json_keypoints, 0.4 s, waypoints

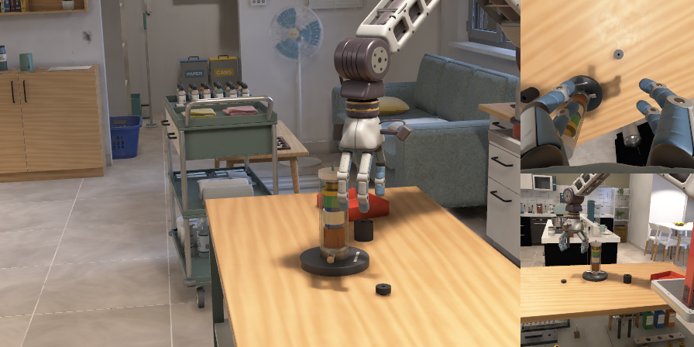R 762 426 172, 1 0 -100, 49 87 1, 93, tips 18 -54 147, 18 54 147, -18 55 147, -18 -54 147. Camera 1114 1885 572, -11 -97 -23, -99 12 -3
{"arm": {"points": [761.3, 425.2, 291.9, 734.5, 376.6, 171.5, 789.6, 474.8, 172.3], "thumb": [18.4, -54.3, 146.6], "index": [18.4, 54.3, 146.7], "middle": [-18.4, 54.6, 146.8], "ring": [-18.4, -54.3, 146.7]}}

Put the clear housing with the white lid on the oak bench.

{"arm": {"points": [775.8, 358.1, 352.1, 720.0, 352.1, 231.9, 832.3, 364.7, 232.3], "thumb": [18.4, -54.0, 146.5], "index": [18.4, 54.9, 146.7], "middle": [-18.4, 54.3, 146.7], "ring": [-18.4, -54.3, 146.5]}}
